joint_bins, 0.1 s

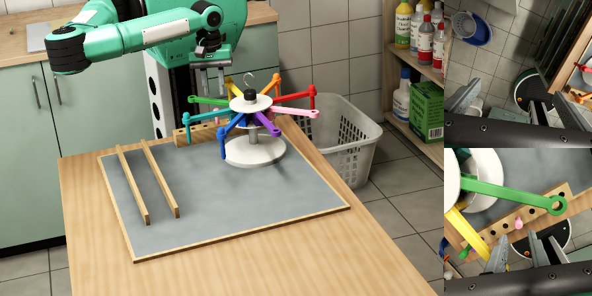R joints 95 35 -89 129 -85 90 -57, 406 -89 1010, 1 0 -100, -49 -87 -1, 30. L joints 131 52 -109 91 -65 104 -142, 568 349 1238, 0 0 -100, 0 -100 0, 110. Torso joints 624. Base. Camera 2109 -819 1794, -81 35 -46, 44 89 -9

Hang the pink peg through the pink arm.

125 128 126 128 124 127 128 70 128 128 128 128 128 128 128 255 128 128 128 128
